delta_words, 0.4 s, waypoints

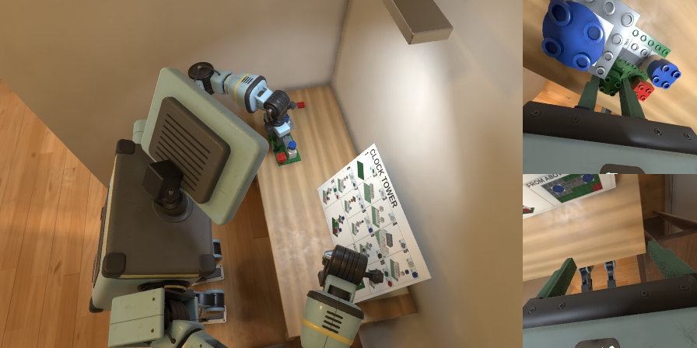R 164 912 176, 0 100 0, 13 0 -99, 110. L 31 1045 752, 1 100 0, 52 0 -86, 30. Base. Camera 1116, -2 87 50, 100 3 0

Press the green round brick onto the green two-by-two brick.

R right 0 L down 10 close 30 B500500500
